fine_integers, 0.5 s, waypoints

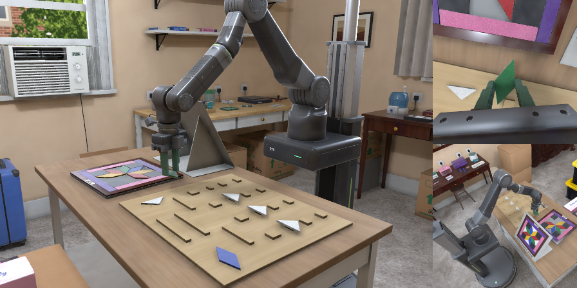R 635 -57 69, -1 0 -100, -95 -33 1, 37. Base. Camera 1174 888 428, -59 -77 -25, -80 60 0
63451,-5658,6863,25544,-18219,-123,3739,0,0,0

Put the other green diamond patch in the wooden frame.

68666,-16120,5587,23971,-20299,0,3348,5,4,-4
